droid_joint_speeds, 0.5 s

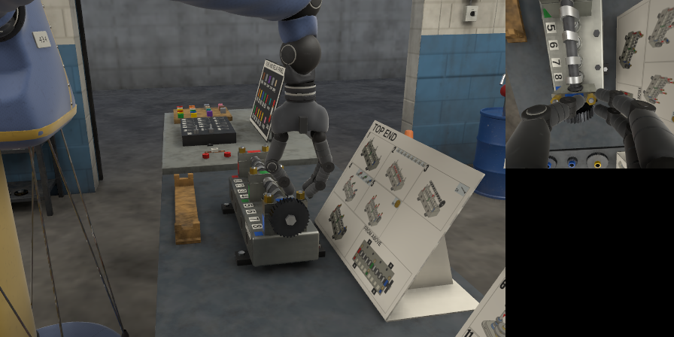R joints 105 59 -112 99 -79 6 133, 749 -479 185, 1 0 -100, 100 -6 1, 17, tips 0 -21 176, 15 19 178, -15 19 178. Torso joints 743. Base. Camera 561 -1335 513, 10 94 -31, 99 -11 -2

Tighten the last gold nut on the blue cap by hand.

[0.07, -0.01, -0.11, 0.00, 0.07, 0.02, -1.76, 0.89, 0.000, 0.000, 0.000, 0.000, 0.000, 0.000, 0.000, 0.000, 0.000, 0.003, 0.000, 0.000, 0.000]
